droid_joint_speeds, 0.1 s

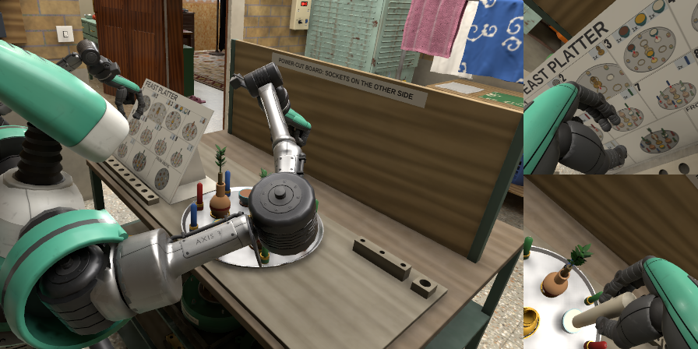R joints 124 31 -80 88 -103 89 -128, 602 -71 245, 0 -1 -100, 100 6 0, 14, tips 15 31 124, 24 60 125, 6 60 125, -10 43 56, -22 42 51. L joints 116 96 -69 111 87 -88 20, 449 459 211, -1 1 -100, -99 -12 1, 25, tips 15 -27 124, 23 -67 126, 7 -67 125, -10 -40 66, -22 -39 60. Torso joints 154. Base. Camera -29 -672 620, 61 65 -45, 75 -65 7

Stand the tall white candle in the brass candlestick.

[0.13, -0.38, -0.07, 0.00, 0.01, 0.02, 0.30, 0.99, 0.000, 0.000, 0.000, 0.000, 0.000, 0.000, 0.000, 0.000, 0.000, 0.000, 0.000, 0.000, 0.000, 0.000, 0.000, 0.04, 0.00, 0.04, 0.00, 0.02, -0.05, 0.00, 0.73, 0.000, 0.000, 0.000, 0.000, 0.000, 0.000, 0.000, 0.000, 0.000, 0.000, 0.000, 0.000, 0.000, 0.000, 0.000, -0.014, 0.000, 0.000, 0.00]
